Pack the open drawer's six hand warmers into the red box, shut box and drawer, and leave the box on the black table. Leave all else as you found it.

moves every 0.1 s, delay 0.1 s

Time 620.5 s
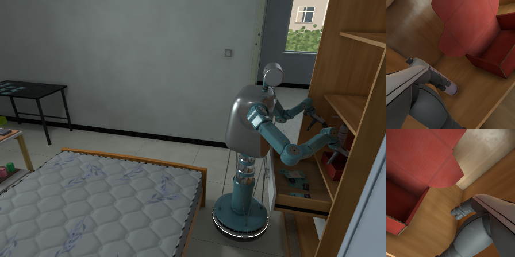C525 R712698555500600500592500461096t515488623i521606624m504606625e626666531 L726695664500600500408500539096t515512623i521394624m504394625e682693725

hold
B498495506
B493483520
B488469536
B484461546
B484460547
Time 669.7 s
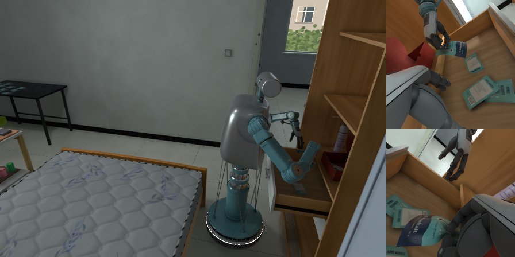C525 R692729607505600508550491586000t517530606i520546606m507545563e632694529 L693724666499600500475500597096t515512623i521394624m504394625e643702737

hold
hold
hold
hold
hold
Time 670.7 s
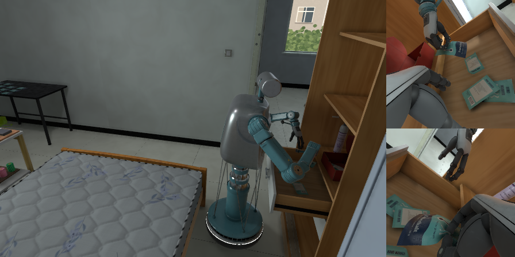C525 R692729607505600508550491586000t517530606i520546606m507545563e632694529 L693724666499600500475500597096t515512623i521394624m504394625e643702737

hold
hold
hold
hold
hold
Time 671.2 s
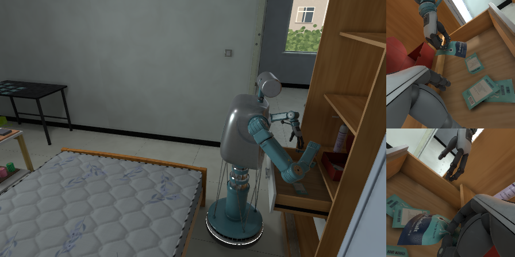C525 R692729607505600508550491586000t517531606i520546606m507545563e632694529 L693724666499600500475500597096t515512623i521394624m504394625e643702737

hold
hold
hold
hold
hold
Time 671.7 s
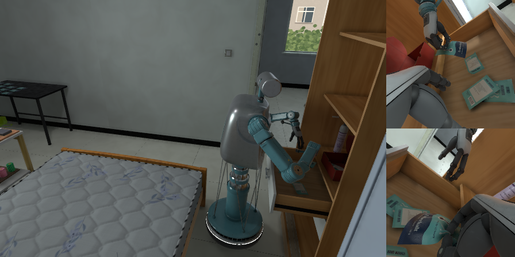C525 R692729607505600508550491586000t517531606i520546606m507545563e632694529 L693724666499600500475500597096t515512623i521394624m504394625e643702737

hold
hold
hold
hold
hold
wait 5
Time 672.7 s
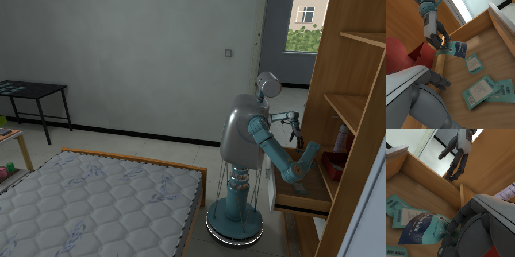C525 R692729607505600508550491586000t517531606i520547606m507545563e632694529 L693724666499600500475500597096t515512623i521394624m504394625e643702737

hold
hold
hold
hold
hold
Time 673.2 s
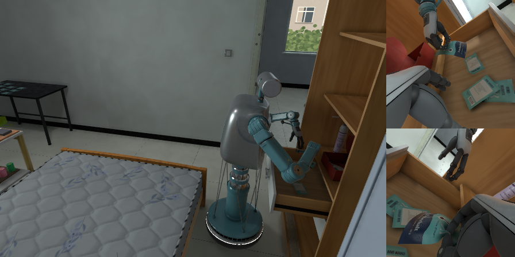C525 R692729607505600508550491586000t517531606i520547606m507545563e632694529 L693724666499600500475500597096t515512623i521394624m504394625e643702737

hold
hold
hold
R502494499500503500500
R504486497500506500500
R507475494501511499500
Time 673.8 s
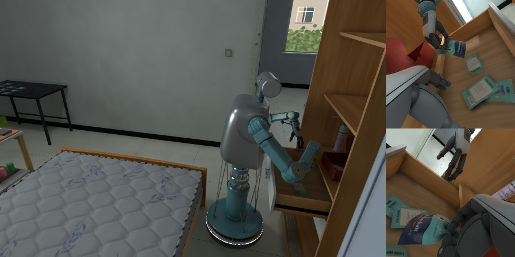C525 R693726606505600508553491584000t517531606i520547606m507545563e632693529 L693724666499600500475500597096t515512623i521394624m504394625e643702737

R509466492501515498500
R511459491501518498500
R513457490501519499500
R517461490501519499500
R523468491501519498500
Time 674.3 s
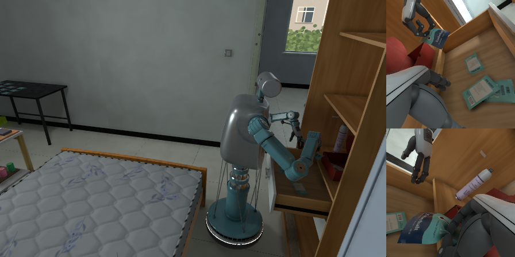C525 R699706601510599507577487563000t517531606i520547606m507545563e636688528 L693724666499600500475500597096t515512623i521394624m504394625e643702737

R532478492501519498500e517489510
R540486492501520498500e518490514
R544491493501520498500
R545493493501519497500
R546494492501519497500
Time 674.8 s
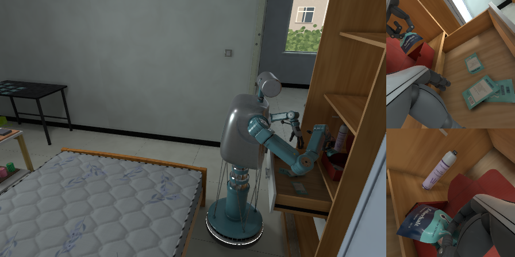C525 R720698597516599504593483531000t517531606i520547606m507545563e646683536 L693724666499600500475500597096t515512623i521394624m504394625e643702737

R545496492501519498500
R541505494500518501500
R537517495500517503500
R529531496500515505500
R521542497500512507500
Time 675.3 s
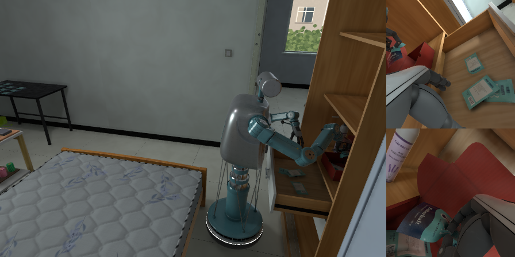C525 R741703593513599501599487500000t517531606i520547607m507545563e655680550 L693724666499600500475500597096t515512623i521394624m504394625e643702737

R512549498500508505500
R505551499499504502500
R500547500499501501500e493514504
R497538500
R496526500
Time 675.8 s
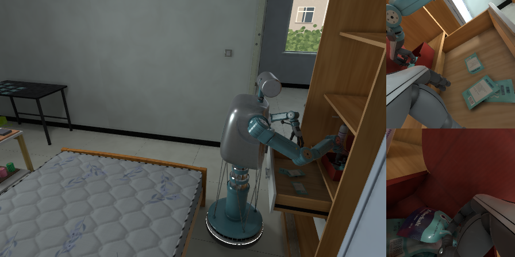C525 R743727593507600499599493492000t517531606i520547607m507545563e653686556 L693725666499600500475500597096t515512623i521394624m504394625e643702737

R497516501
R498508500t500500499i500503499m500500502
Rt500495501i498514501m500500504
Rt499493502i497520501m499499509
Rt499493502i497520501
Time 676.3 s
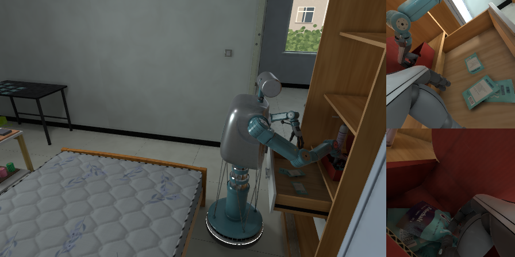C525 R743731593507600499599493492010t517527606i518559607m507544567e652688557 L693724666499600500475500597096t515512623i521394624m504394625e643702737

Rt500497500
Rt500499499i499505500m500500502
Ri500501500m500500502
hold
R500498500
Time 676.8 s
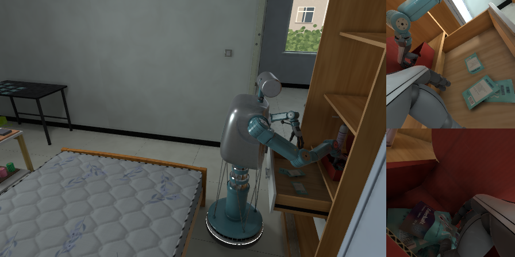C525 R743731593507600499599493492018t517524606i517570608m506543574e652688557 L693724666499600500475500597096t515512623i521394624m504394625e643702737

R500497500
hold
hold
hold
hold
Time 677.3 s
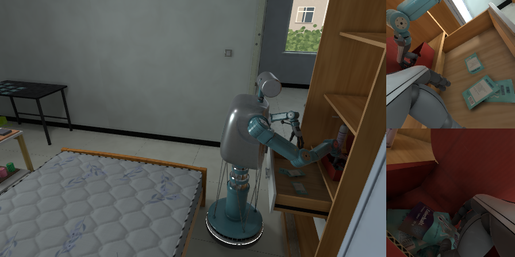C525 R743730593507600499599493492018t517524606i517570608m506544574e652687557 L693724666499600500475500597096t515512623i521394624m504394625e643702737

hold
R499493500t500497500i500502500
R497484500
R495470500t499492501i499508500
R492459501500500501500t498488508i498512508
R485456503500500502500t498486514i498516516
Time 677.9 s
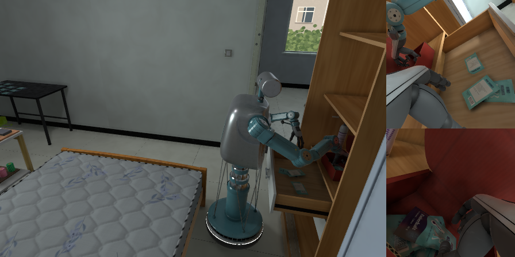C525 R740719593507600499599493492030t516516609i516578610m506544574e653685554 L693724666499600500475500597096t515512623i521394624m504394625e643702737

R477460505500500502500t498487516i499513516
R466471507500499502500t500492510e497497486
R457480508500499503500t503499503i501497499e493503485
R453494508t503509493i501488484e489510487
R454506508501500503500t500513483i501488482e486515489
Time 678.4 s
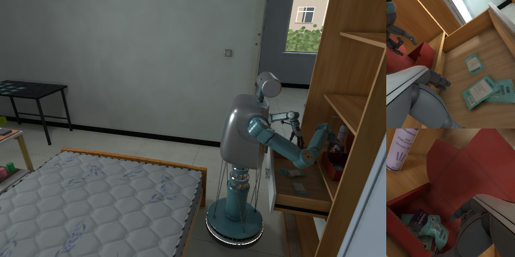C525 R722705597504600499600496493042t517507622i515584621m506544574e651685547 L693724666499600500475500597096t515512623i521394624m504394625e643702737

R458522506501500503500t499510484i501492487
R462534504500500503500t498500497i500501501
R463541503500499503500t499501499i500498500m500500498
R464542502500499503500t500501497i500498498m500500501
R465543502500500503500t499500499i500499498m501500500
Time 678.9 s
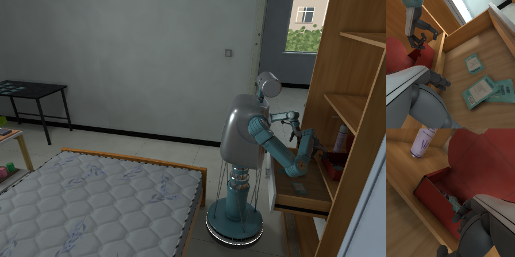C525 R701722599500600500600500494028t516517609i516576609m506544573e638697542 L693724666499600500475500597096t515512623i521394624m504394625e643702737

R467544502500500503500t499501500i500499500m500500498
R473546500500500503500t500499499i500500499m500500501e475515492
R482548499t500501498i500497498m499500500
R492551497500499502500t501503498i501495498m500500498
R499553496500499503500t501504499
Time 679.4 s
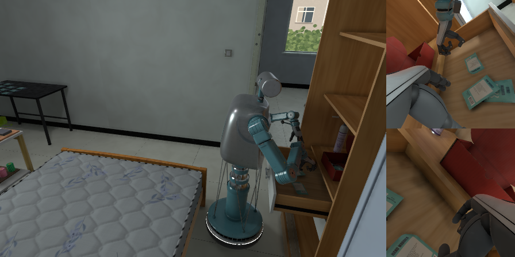C525 R689747599496600500600504494027t516517607i516574607m506544573e625706539 L693724666500600500475500597096t515512623i521394624m504394625e643702737

R503551494t501500499i500502500m500500501
R503547495501500501500i499504501m500500503
R502535497501500501500e496504503
R502522498
R502510499
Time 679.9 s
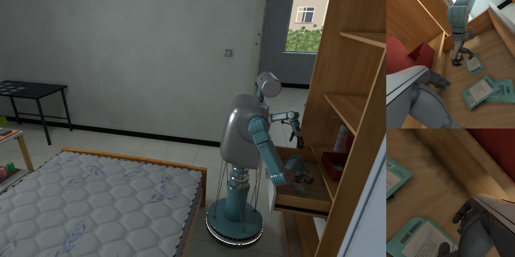C525 R690768597492600500600508494027t517518606i516576608m506544574e622709542 L693724666499600500475500597096t515512623i521394624m504394625e643702737

hold
hold
hold
R500502499
R500504499
R500507499
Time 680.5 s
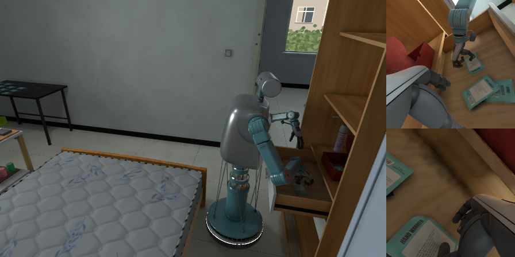C525 R690770596493600501600507494027t517517606i516576608m506544574e622709542 L693724666499600500475500597096t515512623i521394624m504394625e643702737

R500510500500499500500
R500512499
R501512499
R501509499
R500505499t500503500i501497500
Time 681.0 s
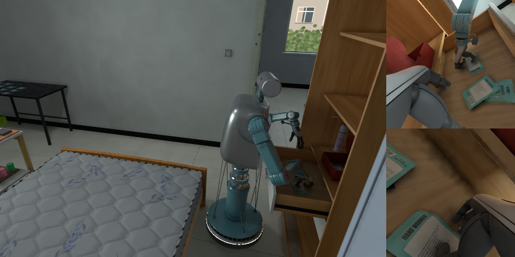C525 R690775596492600500600508495027t517517606i516576608m506544574e621710543 L693724666499600500475500597096t515512623i521394624m504394625e643702737

R499502500t500505500i501495500
R498502500
R497501500t500503500i500495500
R496501500t500502500i500495500
R497501500i500495500
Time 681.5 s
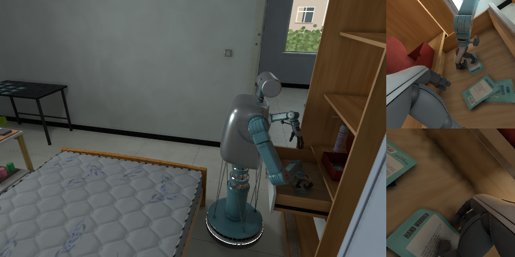C525 R689776596493600501600507495020t516522606i517570607m506544574e620711543 L693724666499600500475500597096t515512623i521394624m504394625e643702737

R497501500t501502500i501495500
R497500500t501503500i501495500
R497500500t501504500i501495500
R497500500t500504500i500495500
R497500500t500504500i500495500
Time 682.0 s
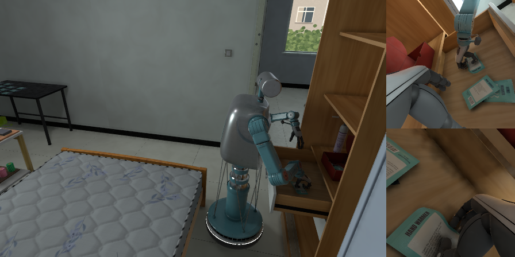C525 R688776596493600500600507495013t517526606i518563608m506544574e619711543 L693724666499600500475500597096t515512623i521394624m504394625e643702737

R498500500t500504500i500495500
R498500500t500504500i500495500
R497500500t501504500i501495500
R497500500t501504500i501495500
R498500500t500504500i501494500
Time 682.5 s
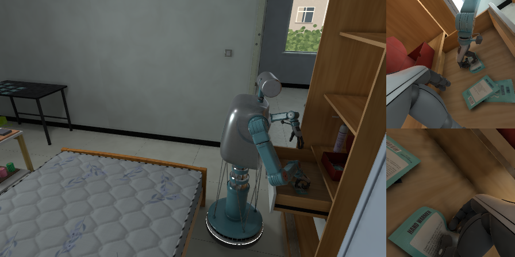C525 R686776596493600501600507495005t518531607i518558609m506544574e618711542 L693724666499600500475500597096t515512623i521394624m504394625e643702737

R498500500t500505499i501494499
R498500500i501494498
R498501500t500505499i501494498
R498500500
Rt500500499i500499499
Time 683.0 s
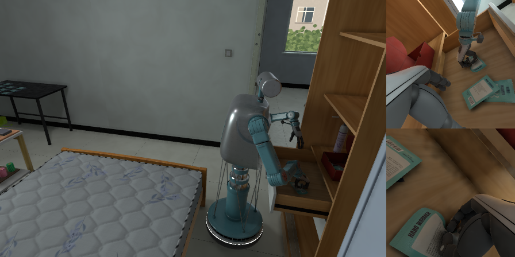C525 R685776596493600500600507495000t518535607i520552608m506544574e618711542 L693724666499600500475500597096t515512623i521394624m504394625e643702737

Rt500503498i500497498m500500499
Rt501505497i501495497m500500497
R500499500t501506497i501494497
R499496500m500500497
R499492500m500500497
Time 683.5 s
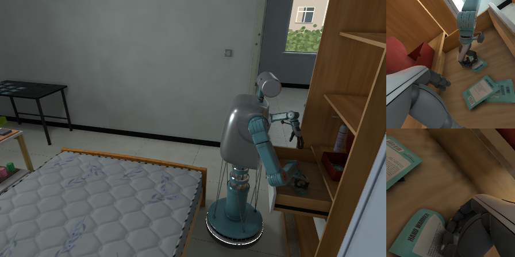C525 R685775596493600500600507495000t518535606i520551608m506544572e617711541 L693724666499600500475500597096t515512623i521394624m504394625e643702737

R500487499t500506498m500500497
R500479499500499498500m500500497e503494492
R500471500500499497500t501506498m500500497e504493490
R500461502500499496500m500500497e505493490
R502453503500498495500m500500497e506492491
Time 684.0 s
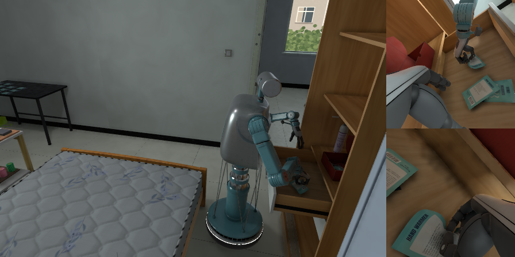C525 R685764596496600500600504496000t517535607i520551608m506544567e619708537 L693725666499600500475500597096t515512623i521394624m504394625e643702737

R503448504500498495500m500500497e509491493
R503447504499498495500m500501498e512490496
R503449504499498495500i501494496m500501498e513490498
R502454505500498495500e514491499
R502466504500499496500
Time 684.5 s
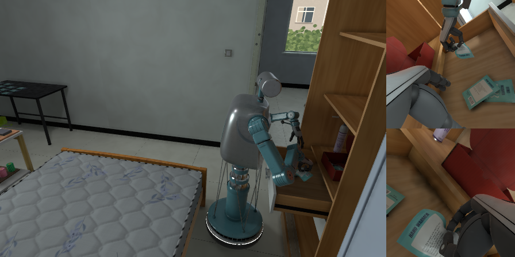C525 R687737598506600500600494500000t517535607i521551608m506545563e624703535 L693724666499600500475500597096t515512623i521394624m504394625e643702737

R502478502
R501489501500500499500
hold
hold
hold
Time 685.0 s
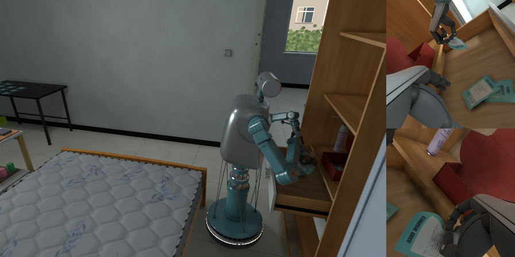C525 R687729599509600500600491501000t517535607i522551608m506545563e627702535 L693724666499600500475500597096t515512623i521394624m504394625e643702737

hold
hold
hold
hold
hold
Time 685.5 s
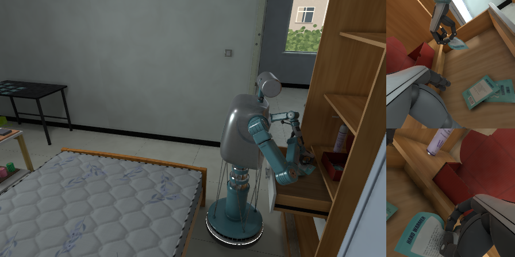C525 R687729599509600500600491501000t517535607i522550608m506545563e627702535 L693724666499600500475500597096t515512623i521394624m504394625e643702737

hold
hold
hold
hold
hold
